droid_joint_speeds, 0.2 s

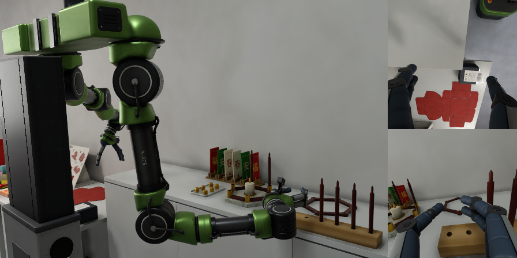R joints 46 -2 96 93 -90 5, 558 -396 123, 100 8 3, 8 -100 -5, 32, tips 0 -25 145, 12 24 146, -12 24 147. L joints 42 73 4 154 107 138, 529 683 86, 0 0 -100, -100 0 0, 126, tips 0 75 145, 12 -74 147, -12 -74 147. Torso joints 761. Base. Camera -490 -996 509, 70 70 -14, 71 -71 -3

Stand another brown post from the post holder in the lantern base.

[0.20, -0.11, 0.18, -0.22, 0.41, 0.03, 0.75, 0.000, 0.000, 0.000, 0.000, 0.000, 0.000, 0.000, 0.000, 0.000, 0.00, -0.01, 0.01, 0.00, 0.01, 0.00, 0.00, 0.000, 0.000, 0.000, 0.000, 0.000, 0.000, 0.000, 0.000, 0.000, 0.000, 0.000, 0.000, 0.00]
